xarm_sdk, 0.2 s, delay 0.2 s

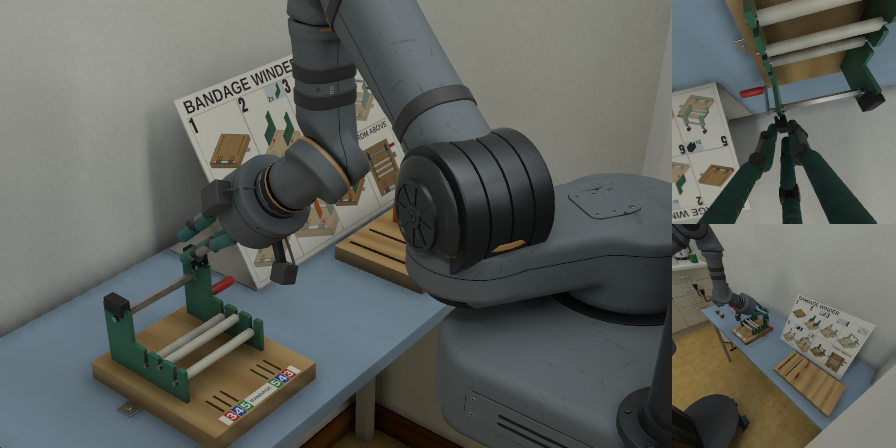R 615 23 141, 77 0 -64, -32 87 -38, 18. Base. Camera -183 723 766, 54 -68 -49, -78 -62 0
arm.set_servo_cartesian([614.8, 23.3, 140.9, -149.3, 41.5, -138.0])
arm.set_gripper_position(122)
base.move(0.0, 0.0, 0.0)

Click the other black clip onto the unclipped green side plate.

arm.set_servo_cartesian([614.2, 23.2, 131.9, -149.3, 41.5, -138.0])
arm.set_gripper_position(0)
base.move(0.2, 0.0, 0.0)
